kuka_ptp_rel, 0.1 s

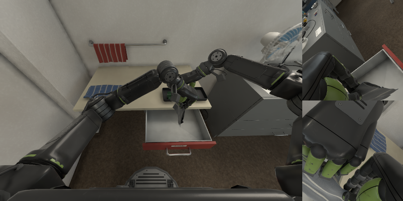R joints 93 48 -94 85 126 -67 -60, 498 -178 962, -2 4 -100, 2 100 3, 0, tips 16 32 124, 21 46 124, 4 44 124, -13 47 122, -28 49 109. L joints 67 0 -61 89 70 -77 -13, 407 -172 963, 4 -3 -100, 1 100 -3, 1, tips 14 -31 124, 21 -46 124, 4 -48 126, -13 -49 122, -28 -49 109. Torso joints 393. Base. Head 0 49. Camera 101 -5 1360, 66 0 -75, 0 -100 0

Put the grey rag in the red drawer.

R: PTP_REL {A1 0.00, A2 -0.09, A3 -0.01, A4 -0.07, A5 -0.01, A6 0.00, A7 0.02}
R: GRIP(0.4)
L: PTP_REL {A1 -0.02, A2 0.05, A3 0.03, A4 -0.01, A5 0.04, A6 0.01, A7 -0.06}
L: GRIP(0.0)
SET_base({forward -4.2, left -19.4, turn_left 0.07})
